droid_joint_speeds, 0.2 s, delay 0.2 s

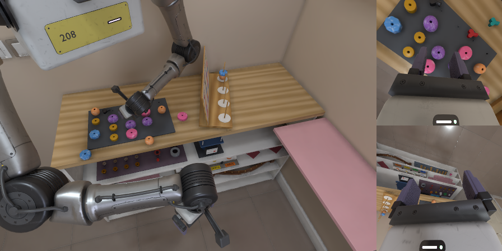R joints 43 14 -63 82 44 -93 55, 506 -43 1082, 0 0 -100, 0 -100 0, 94. L joints -7 30 -77 112 41 -90 77, -51 78 974, -67 -3 -74, -4 100 0, 51. Torso joints 663. Base. Camera 630 -195 1679, -46 45 -76, 69 73 1

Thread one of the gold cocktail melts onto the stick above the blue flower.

[0.00, 0.00, 0.00, 0.00, 0.00, 0.00, 0.00, 0.00, 0.03, -0.43, -0.07, -0.56, -0.06, 0.13, -0.04, 0.46, -0.001, 0.000, 0.000, 0.00]
